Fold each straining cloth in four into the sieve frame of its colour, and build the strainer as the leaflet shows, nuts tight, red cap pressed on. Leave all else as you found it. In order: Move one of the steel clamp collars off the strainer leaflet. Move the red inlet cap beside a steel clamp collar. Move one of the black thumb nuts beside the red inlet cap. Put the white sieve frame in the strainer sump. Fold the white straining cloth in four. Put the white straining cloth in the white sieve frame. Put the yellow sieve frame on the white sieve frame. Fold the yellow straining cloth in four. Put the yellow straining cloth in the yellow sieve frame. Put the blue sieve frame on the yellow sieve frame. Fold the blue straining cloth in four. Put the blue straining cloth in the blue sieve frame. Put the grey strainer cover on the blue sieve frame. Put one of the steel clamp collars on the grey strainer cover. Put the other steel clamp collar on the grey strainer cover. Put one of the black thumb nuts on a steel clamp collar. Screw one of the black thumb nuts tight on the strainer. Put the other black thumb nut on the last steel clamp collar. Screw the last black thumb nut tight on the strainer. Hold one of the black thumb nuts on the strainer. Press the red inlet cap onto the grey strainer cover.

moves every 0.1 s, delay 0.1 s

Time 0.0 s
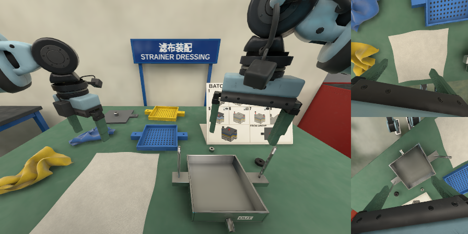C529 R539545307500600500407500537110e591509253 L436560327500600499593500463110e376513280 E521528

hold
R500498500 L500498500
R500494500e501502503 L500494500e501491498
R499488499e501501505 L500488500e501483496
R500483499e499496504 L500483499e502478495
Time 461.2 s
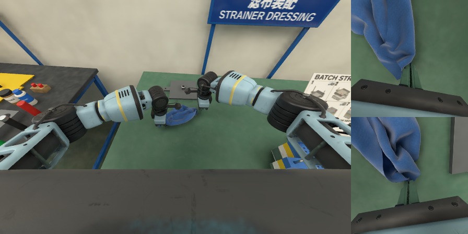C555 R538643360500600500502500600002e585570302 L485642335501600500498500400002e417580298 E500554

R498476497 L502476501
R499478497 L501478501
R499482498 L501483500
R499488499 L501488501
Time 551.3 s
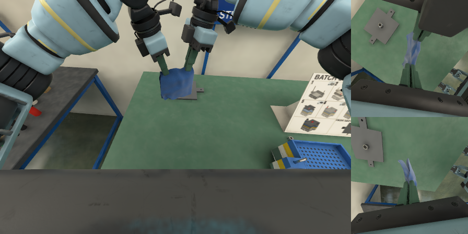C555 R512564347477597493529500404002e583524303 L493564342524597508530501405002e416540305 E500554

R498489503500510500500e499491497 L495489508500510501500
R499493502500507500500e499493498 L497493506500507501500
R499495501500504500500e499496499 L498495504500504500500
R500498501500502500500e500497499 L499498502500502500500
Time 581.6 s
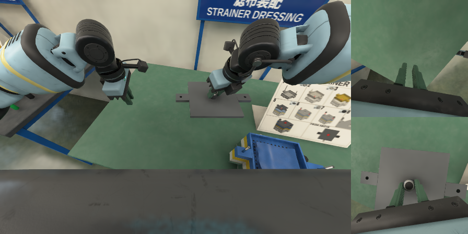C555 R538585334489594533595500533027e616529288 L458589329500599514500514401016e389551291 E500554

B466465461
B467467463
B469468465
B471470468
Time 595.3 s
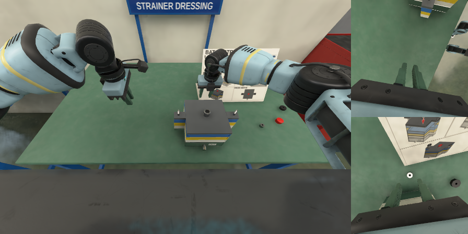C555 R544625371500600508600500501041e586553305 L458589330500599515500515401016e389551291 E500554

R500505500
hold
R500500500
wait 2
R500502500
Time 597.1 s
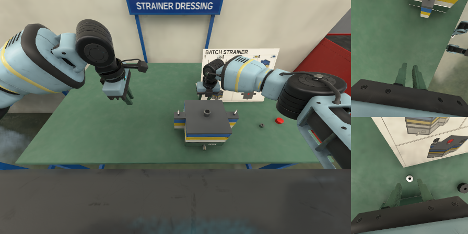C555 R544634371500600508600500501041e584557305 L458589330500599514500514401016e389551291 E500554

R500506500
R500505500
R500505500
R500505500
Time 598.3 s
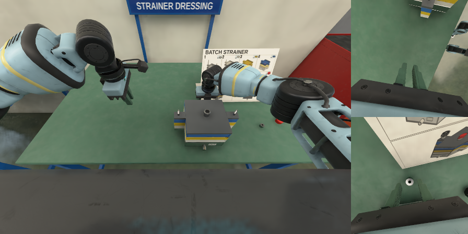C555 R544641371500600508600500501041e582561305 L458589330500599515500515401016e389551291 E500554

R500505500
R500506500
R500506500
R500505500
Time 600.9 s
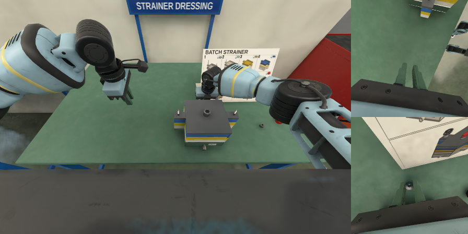C555 R544639371500600508600500501020e583561305 L458589330500599514500514401016e389551291 E500554

R500469500e508479500
R499468499e508480499
R498468497
R496469496
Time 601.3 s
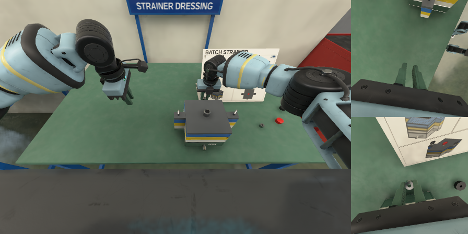C555 R544625371500600508600500501020e586552305 L458589330500599514500514401016e389551291 E500554

R494469495
R493470493
R492470492
R490471490
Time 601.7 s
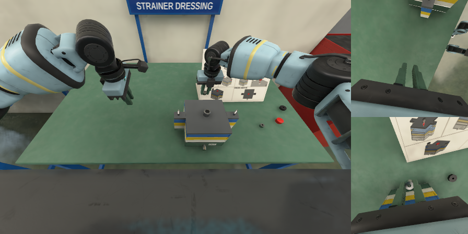C555 R541614368500600508600500501020e588547305 L458589330500599514500514401016e389551291 E500554

R489471490
R491475491
R493480492
R495487495
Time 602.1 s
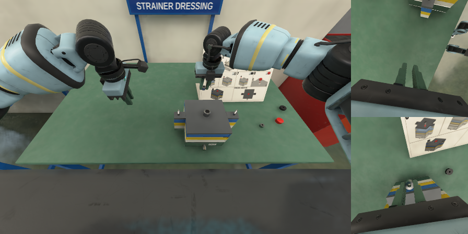C555 R537602365500600508600500501020e589540304 L458589330500599514500514401016e389551291 E500554

R496492497
R498496499
R499498500
hold
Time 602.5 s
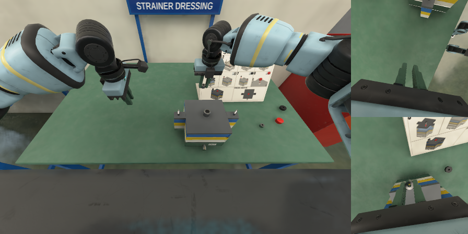C555 R536599363500600508600500501020e589538304 L458589330500599514500514401016e389551291 E500554

hold
R497499497
R494498493
R490497488
R487496484
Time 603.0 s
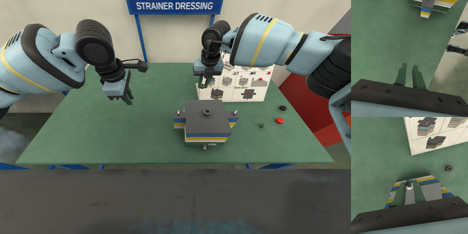C555 R534598362500600508600500501020e589538304 L458589330500599514500514401016e389551291 E500554

R483495481
R481494480
R480494479e497491499
R480494478
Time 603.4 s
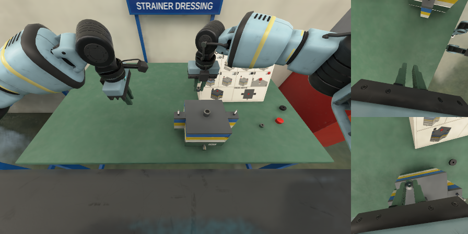C555 R526596353500600508600500501020e588534304 L458589330500599514500514401016e389551291 E500554

R480494477
R481494478
R481494479
R480495478
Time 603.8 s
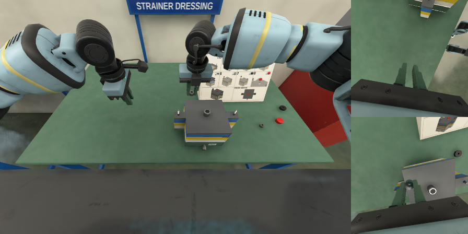C555 R518593344500600508600500501020e585532304 L458589330500599514500514401016e389551291 E500554

R480498477
R482500478
R484502481
R487503485
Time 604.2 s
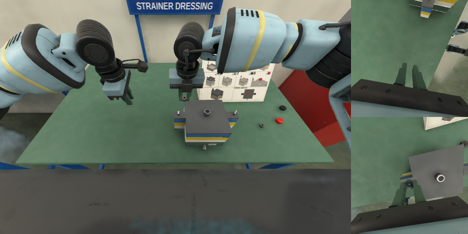C555 R510593335500600508600500501020e582531305 L458589330500599514500514401016e389551291 E500554

R491503489
R494502493
hold
hold
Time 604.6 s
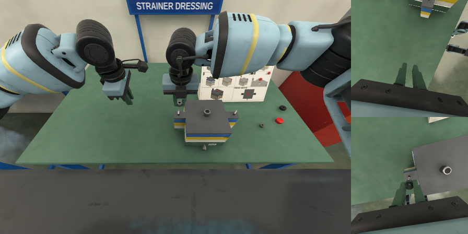C555 R506594330500600508600500501020e579531305 L458589330500599514500514401016e389551291 E500554

R500500500
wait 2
R500501500
R500503500
R500505500
R500506500
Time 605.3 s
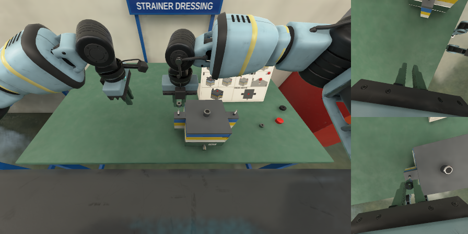C555 R506595330500600508600500501020e579532305 L458589330500599515500515401016e389551291 E500554

R499506500
R499505500
R500505500
R500506500
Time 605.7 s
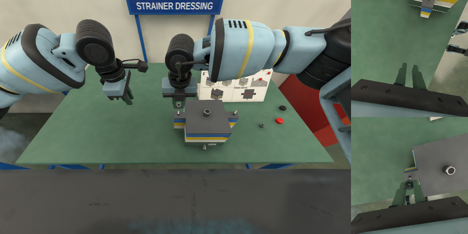C555 R505597330500600508600500501020e579533306 L458589330500599514500514401016e389551291 E500554

R500506500
R500505500
R500505500
R500505500
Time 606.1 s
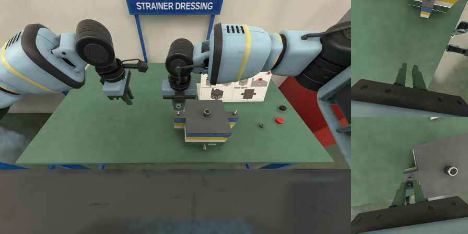C555 R505600330500600508600500501020e579534306 L458589330500599514500514401016e389551291 E500554

R500505500
R500505500
R500506500
R500506500
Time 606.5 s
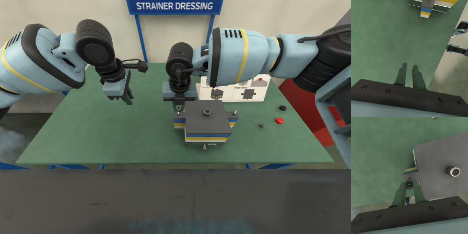C555 R505602330500600508600500501020e579536306 L458589330500599514500514401016e389551291 E500554

R500505500
R500505500
R500505500
R500506500
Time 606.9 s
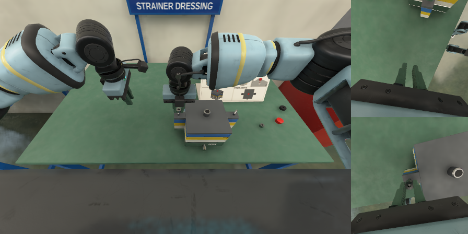C555 R505604330500600508600500501020e579537306 L458589330500599515500515401016e389551291 E500554

R500506500
R500505500
R500505500
R500505500
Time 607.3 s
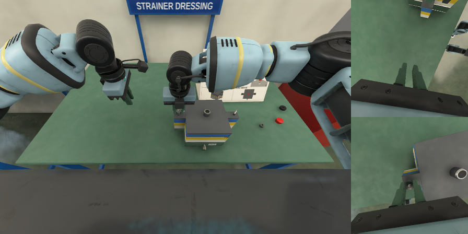C555 R505607330500600508600500501020e579538306 L458589330500599514500514401016e389551291 E500554

R500505500
R500505500
R500506500
R500506500
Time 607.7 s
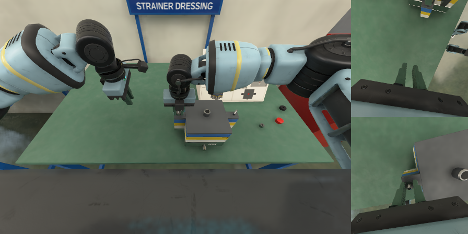C555 R505609330500600508600500501020e579539306 L458589330500599514500514401016e389551291 E500554

R500504500e499498500
R500500500e500500500
hold
hold
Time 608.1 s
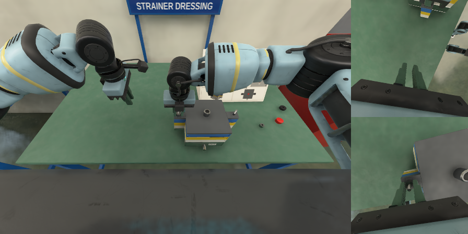C555 R505610330500600508600500501020e579540307 L458589330500599514500514401016e389551291 E500554

hold
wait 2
R500500500500500500522
hold
hold
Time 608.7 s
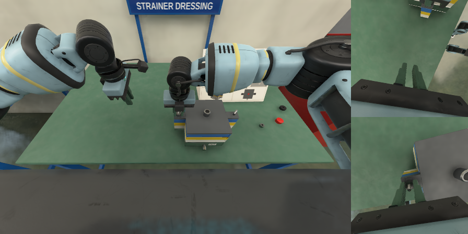C555 R505610330500600508600500501033e579540307 L458589330500599514500514401016e389551291 E500554

hold
hold
hold
R500494500
R500486500
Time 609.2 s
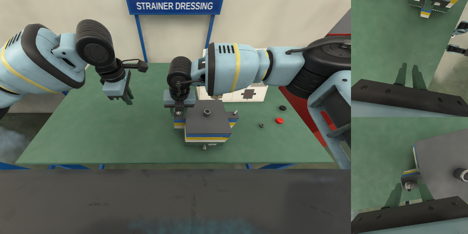C555 R505610330500600508600500501042e579540307 L458589330500599514500514401016e389551291 E500554

R500477500
R501471501
R505471507
R511475514
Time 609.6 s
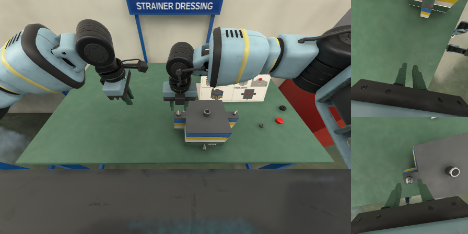C555 R506598331500600508600500501042e580534306 L458589330500599515500515401016e389551291 E500554

R518484522
R523492529
R526497533
R527499534
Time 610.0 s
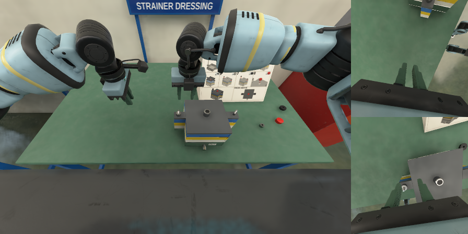C555 R516593343500600508600500501042e585533304 L458589330500599514500514401016e389551291 E500554

R528499533
R528500532
R530503530
R532507526
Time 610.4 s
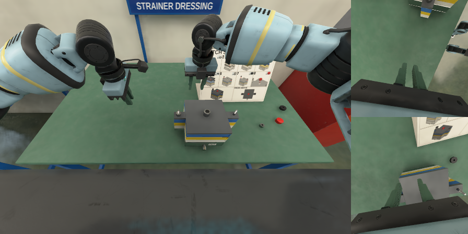C555 R528593357500600507600500501042e588535304 L458589330500599515500515401016e389551291 E500554

R535510522
R536511520
R537513519
R537513518
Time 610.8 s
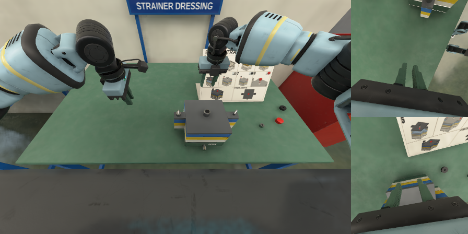C555 R544598366500600508600500501042e593539303 L458589330500599515500515401016e389551291 E500554

R536515518
R534517516
R529523514
R524529512
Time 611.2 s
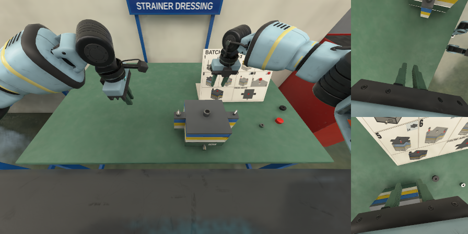C555 R558606373500600508600500501042e596544302 L458589330500599515500515401016e389551291 E500554

R519535509e500515499
R516537507501500500500
R512534505
R510528504
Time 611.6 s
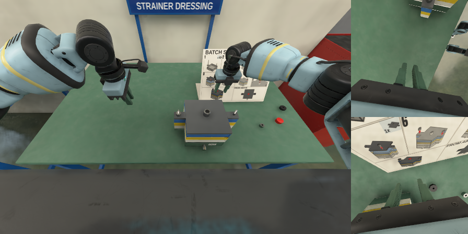C555 R566622376500600508600500501042e596552302 L458589330500599515500515401016e389551291 E500554

R507519503
R504512502
R502506501
hold
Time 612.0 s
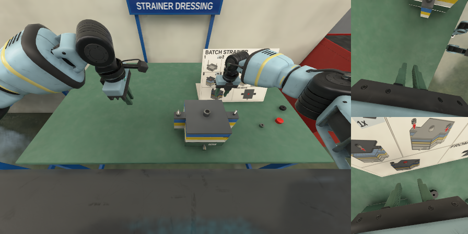C555 R568628377500600508600500501042e595555302 L458589330500599515500515401016e389551291 E500554

hold
hold
R505499498
R512498495
R520497493
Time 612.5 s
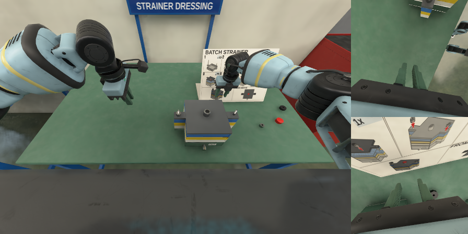C555 R570628376500600508600500501042e597554301 L458589330500599514500514401016e389551291 E500554

R526497490
R532497488
R535496486
R537495485
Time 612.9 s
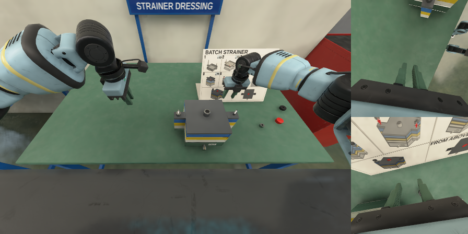C555 R580626372500600508600500501042e605553297 L458589330500599514500514401016e389551291 E500554

R537496485
R535497483
R533499480
R531500477
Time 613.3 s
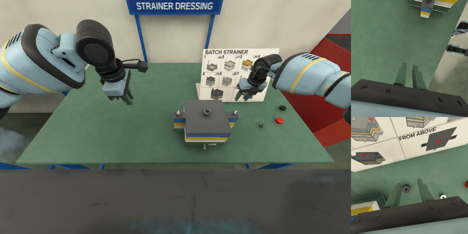C555 R595625365500600508600500501042e618552289 L458589330500599514500514401016e389551291 E500554

R529502474
R527503472e524495474
R526504470
R525504469
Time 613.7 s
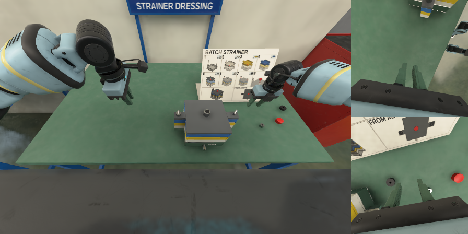C555 R610626353500600509600500501042e631550275 L458589330500599515500515401016e389551291 E500554

R524505469
R521504474
R517503479
R512502485
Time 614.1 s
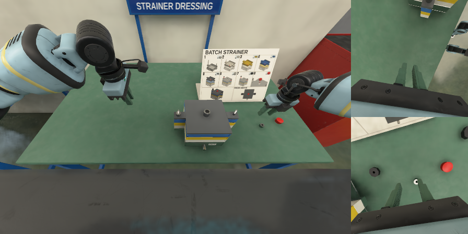C555 R618627341500600509600500501042e637550265 L458589330500599514500514401016e389551291 E500554

R508501490
hold
hold
hold
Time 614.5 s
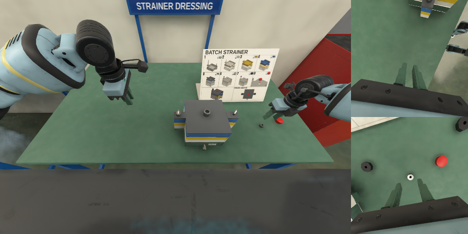C555 R622628337500600508600500501042e640550261 L458589330500599514500514401016e389551291 E500554

R501505500
R501510499
R501515499
R501519500
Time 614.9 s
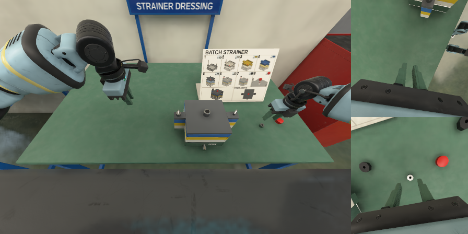C555 R623631336500600508600500501042e640552261 L458589330500599514500514401016e389551291 E500554

R501524499
R500526499
R500523499499500500500
R501519500
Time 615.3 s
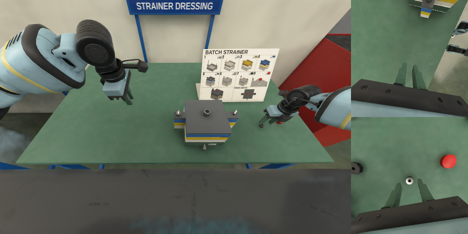C555 R623641336500600508600500501042e638555263 L458589330500599514500514401016e389551291 E500554

R500514501
R500509500
R500504500
hold
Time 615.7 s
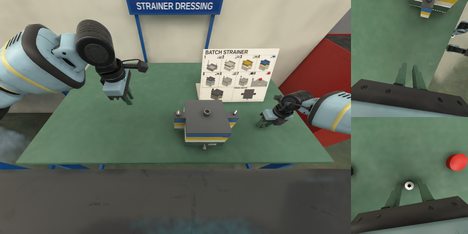C555 R623646336500600507600500501042e637557265 L458589330500599514500514401016e389551291 E500554

hold
hold
R500499500500500500493
hold
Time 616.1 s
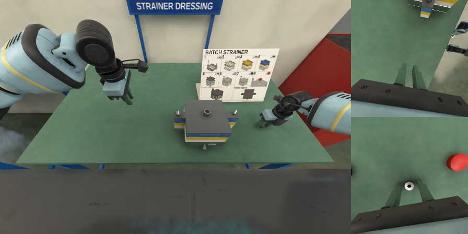C555 R623646336500600507600500501041e637557265 L458589330500599514500514401016e389551291 E500554

R500500500500501500493
hold
R500500500500500500493
hold
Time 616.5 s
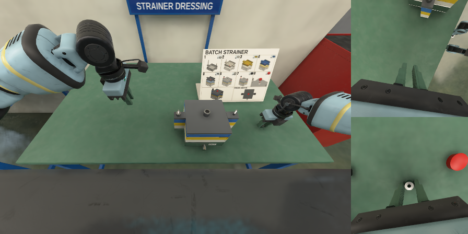C555 R623646336500600507600500501021e637557265 L458589330500599514500514401016e389551291 E500554

R500500500500500500493
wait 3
R500500500500500500493
hold
hold
R500494500e501494500
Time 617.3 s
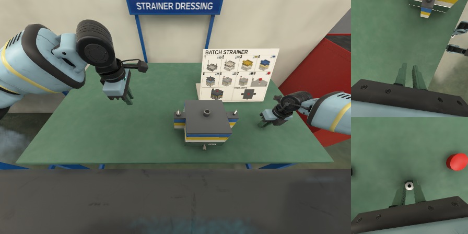C555 R623646336500600507600500501020e637557265 L458589330500599514500514401016e389551291 E500554

R499486499
R499476500
R499469500
R497463499
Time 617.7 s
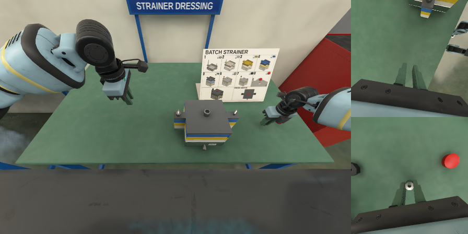C555 R623639336500600508600500501020e638554263 L458589330500599515500515401016e389551291 E500554

R496459498
R492458498
R488460498
R483462498
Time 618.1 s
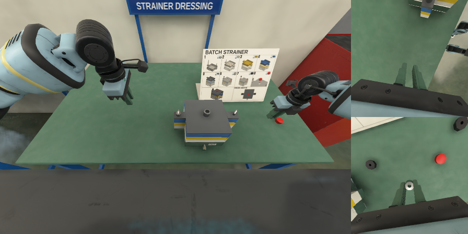C555 R620621335500600508600500500020e641549259 L458589330500599514500514401016e389551291 E500554

R480462497
R478463496e499487502
R476465496
R474468496
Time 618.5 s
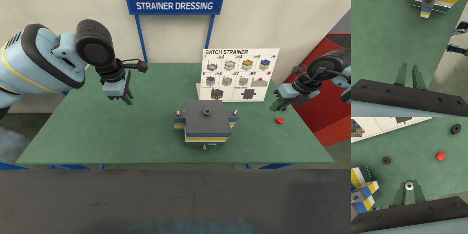C555 R610602334500600508600500500020e641543259 L458589330500599514500514401016e389551291 E500554

R471473496
R467479496
R464485496
R460491497
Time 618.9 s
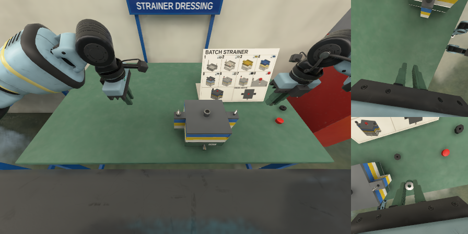C555 R596593332500600508600500500020e638540264 L458589330500599514500514401016e389551291 E500554

R458496496e489493518
R457498496e487493520
R458499496e485494521
R464502497
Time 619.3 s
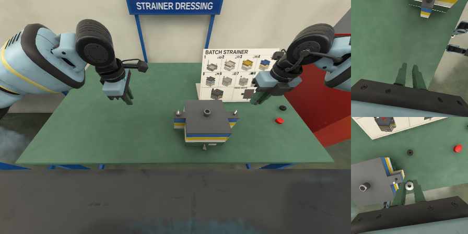C555 R577592330500600507600500500020e632537273 L458589330500599514500514401016e389551291 E500554

R472503498
R481507499
R489507500
hold
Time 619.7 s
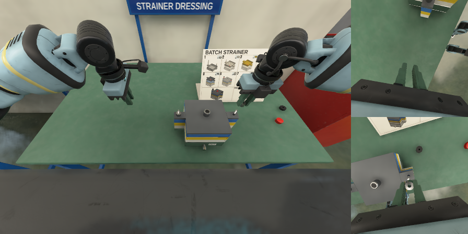C555 R568594330500600507600500501020e628538278 L458589330500599514500514401016e389551291 E500554

hold
R500500500
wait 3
R500501500
R501504500
